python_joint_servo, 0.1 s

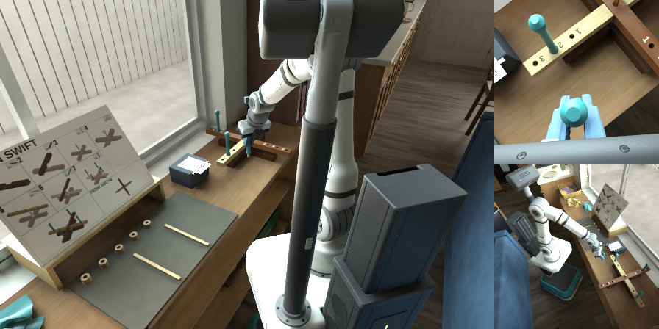R joints -12 7 125 2 23 -2, 527 104 172, 41 10 -91, 23 -97 0, 13. Torso joints 380. Base. Camera -459 363 773, 80 -20 -57, -25 -97 -1
arm.servo_j([-0.214, 0.116, 2.186, 0.029, 0.405, -0.041])
arm.gripper.move(0.013)
torso.move(0.380)
base.move(0.000, 0.000, 0.000)

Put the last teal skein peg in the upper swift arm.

arm.servo_j([-0.098, 0.175, 2.125, 0.020, 0.401, -0.038])
arm.gripper.move(0.000)
